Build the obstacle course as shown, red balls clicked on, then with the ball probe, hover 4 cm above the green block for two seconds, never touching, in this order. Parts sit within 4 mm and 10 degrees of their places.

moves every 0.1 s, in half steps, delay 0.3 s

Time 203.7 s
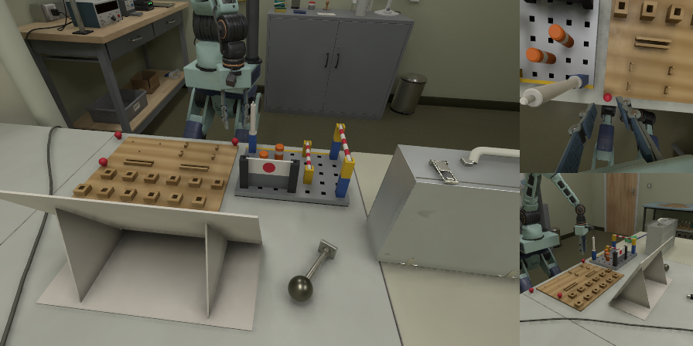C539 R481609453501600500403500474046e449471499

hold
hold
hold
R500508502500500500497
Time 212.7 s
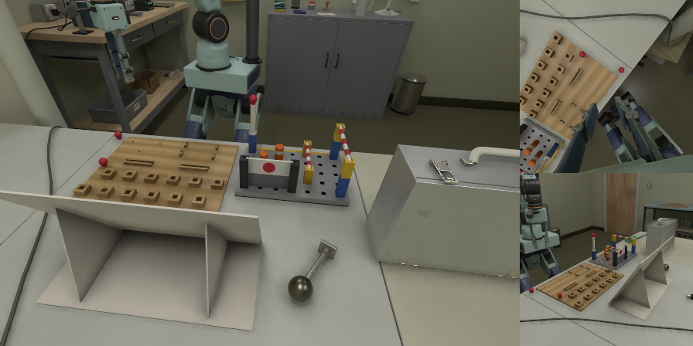C539 R398572457501600500429501570040e440464525

R456608505500534502500
R472604502498528504500
R486588501498520504500
R496572498500514502500
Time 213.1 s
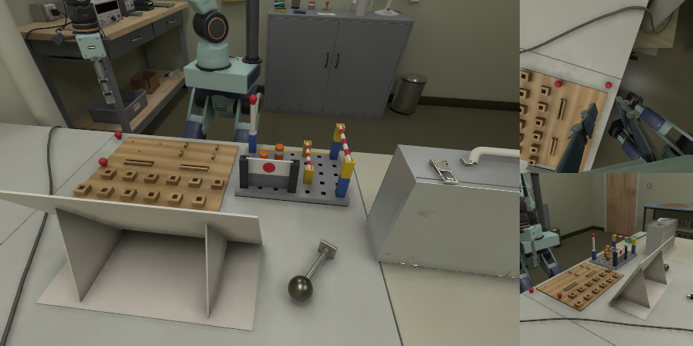C539 R378593461502600501459500591042e424469516

R500552498500508502500
R502534498498504502500
R502520500
R500512498
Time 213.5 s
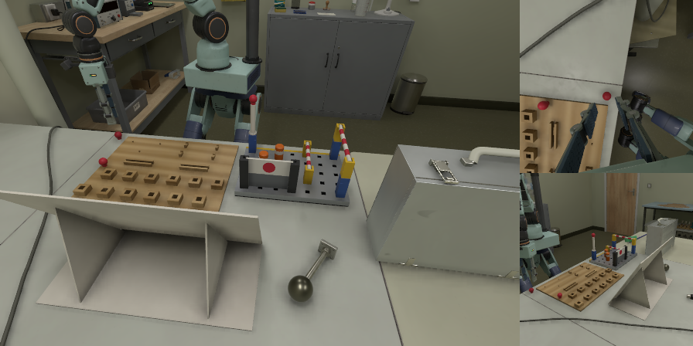C539 R375611461501600501472499596042e415476508

R500506498500500500500
R500502500
hold
hold
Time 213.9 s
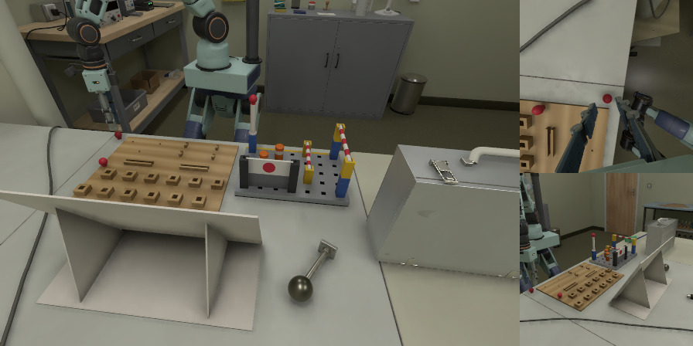C539 R375615461500600500473500596042e413478505

R500508500
R500518502
R498528504
R498534504
R500534502
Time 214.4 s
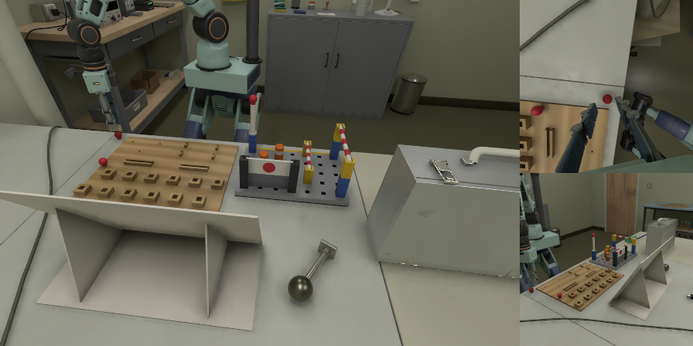C539 R375616461500600500473500596042e412478505

R500530500
R500522500
R500514500
hold
